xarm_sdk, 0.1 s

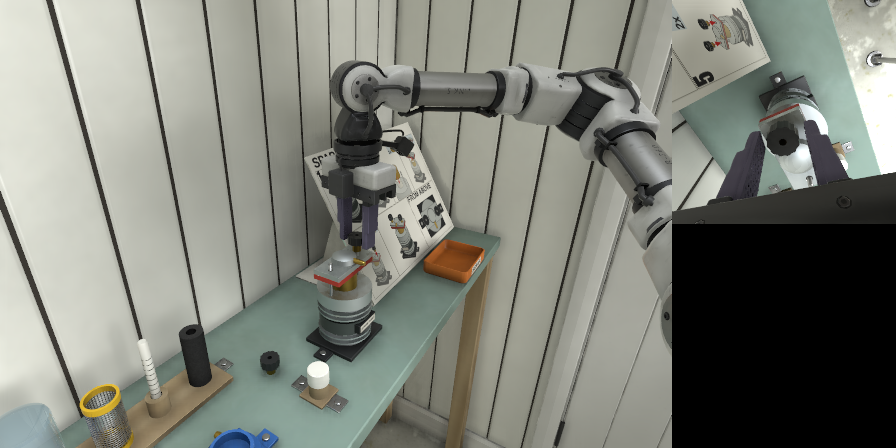R 676 64 172, 1 0 -100, -100 -2 -1, 38. Camera 276 469 445, 68 -61 -41, -67 -74 -2
arm.set_servo_cartesian([676.2, 64.5, 171.9, -179.7, -0.2, -88.9])
arm.set_gripper_position(296)

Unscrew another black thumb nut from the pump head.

arm.set_servo_cartesian([677.1, 63.8, 172.4, -179.7, -0.2, -88.9])
arm.set_gripper_position(126)
